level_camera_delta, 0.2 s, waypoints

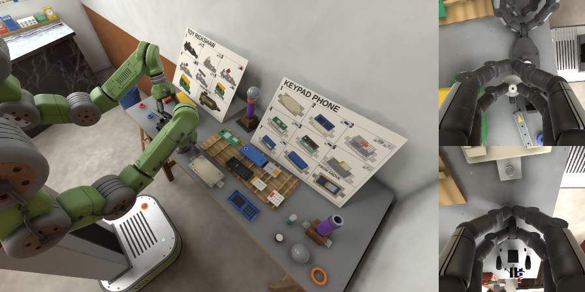R -159 696 508, -19 95 25, -78 1 -63, 0, tips 18 -6 146, 18 7 146, -18 12 146, -18 -12 147. L -206 622 617, 23 91 -35, -85 2 -53, 0, tips 18 6 146, 18 -7 146, -18 -10 146, -18 14 147. Base. Camera 721, -1 81 59, 100 1 0

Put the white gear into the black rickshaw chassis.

R500501500499500501500t500504498i500496498m500494498r500507498 L454506506499487501500t500498499i500505498m500505498r500495498 B500501500
